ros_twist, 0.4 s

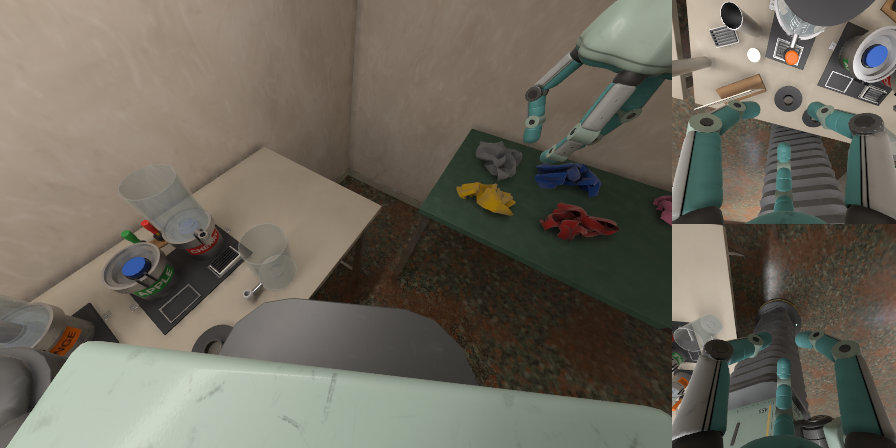R 383 -251 1352, 0 0 -100, -82 -58 0, 32, tips 0 -24 147, 21 12 146, -21 12 146. L 37 605 1211, 0 -2 -100, 95 31 -1, 62, tips 0 39 146, 34 -19 146, -34 -20 147. Base. Camera 96 8 1528, 59 6 -81, 10 -100 0

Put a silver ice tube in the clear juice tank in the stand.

right_twist: {linear: {x: -0.001, y: 0.002, z: 0.001}, angular: {x: 0.00, y: 0.00, z: 0.00}}
right_gripper: {position: 0.032}
right_thumb: {thumb_x: 0.000, thumb_y: 0.000, thumb_z: 0.000}
right_index: {index_x: 0.000, index_y: 0.000, index_z: 0.000}
right_middle: {middle_x: 0.000, middle_y: 0.000, middle_z: 0.000}
left_twist: {linear: {x: -0.093, y: 0.214, z: -0.059}, angular: {x: 0.00, y: 0.00, z: 0.30}}
left_gripper: {position: 0.062}
left_thumb: {thumb_x: 0.000, thumb_y: 0.000, thumb_z: 0.000}
left_index: {index_x: 0.000, index_y: 0.000, index_z: 0.000}
left_middle: {middle_x: 0.000, middle_y: 0.000, middle_z: 0.000}
cmd_vel: {linear: {x: 0.000, y: 0.000}, angular: {z: 0.000}}
